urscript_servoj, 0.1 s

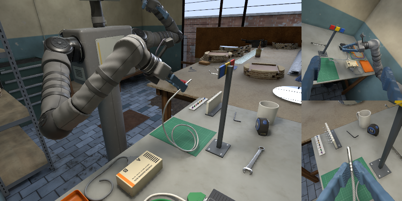R joints 52 31 -33 114 -132 97 -40, 538 -29 254, 26 74 -62, 95 -32 1, 6. L joints 50 78 50 143 -81 108 33, 197 248 527, 73 -60 -33, -47 -79 40, 124. Camera 871 -576 495, -61 67 -42, 76 65 -5
servoj([0.9095, 0.5385, -0.5753, 1.9852, -2.2979, 1.6926, -0.7032]) # right
rq_move(242) # right
servoj([0.8801, 1.3642, 0.8770, 2.5014, -1.4158, 1.8837, 0.5830]) # left
rq_move(0) # left

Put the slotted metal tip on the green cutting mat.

servoj([1.0297, 0.5450, -0.7500, 1.9224, -2.3092, 1.8124, -0.7811]) # right
rq_move(255) # right
